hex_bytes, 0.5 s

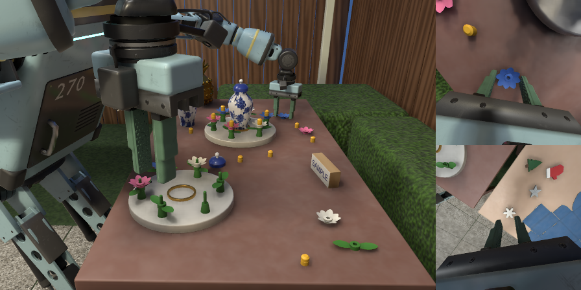R -72 179 353, 0 100 0, 79 0 -62, 27. L 247 443 1295, 0 100 0, -86 0 51, 49. Base. Camera 461, 0 40 92, 100 1 0

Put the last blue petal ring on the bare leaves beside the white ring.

800800800800800800C0FA9675E4FF8047FE7A8938800800800
